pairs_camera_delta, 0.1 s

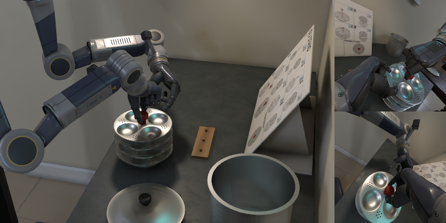R -71 8 1318, 2 83 56, 33 -53 78, 15, tips 10 25 124, 16 65 125, 7 45 63, -10 43 56, -22 41 51. L -32 -20 1379, -41 85 -34, -87 -25 42, 30, tips 15 -15 124, 15 -77 125, 6 -44 74, -10 -40 66, -21 -39 59. Base. Camera 884, -3 -83 -55

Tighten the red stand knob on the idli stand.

R: position x=+0 y=+0 z=+1 rotation rx=+0.0 ry=+1.4 rz=+0.9 grip=-15 thumb thumb_x=+9 thumb_y=+18 thumb_z=-4 index index_x=+2 index_y=-16 index_z=-5 middle middle_x=+0 middle_y=+0 middle_z=+0 ring ring_x=+0 ring_y=+0 ring_z=+0 little little_x=+0 little_y=+0 little_z=+0 | L: position x=+0 y=+0 z=+0 rotation rx=-0.1 ry=+0.0 rz=+0.0 grip=+3 thumb thumb_x=+0 thumb_y=+2 thumb_z=+0 index index_x=+0 index_y=-3 index_z=+0 middle middle_x=+0 middle_y=+0 middle_z=+0 ring ring_x=+0 ring_y=+0 ring_z=+1 little little_x=+1 little_y=+0 little_z=+1 | base forward=+0 left=+0 turn_left=+0.0
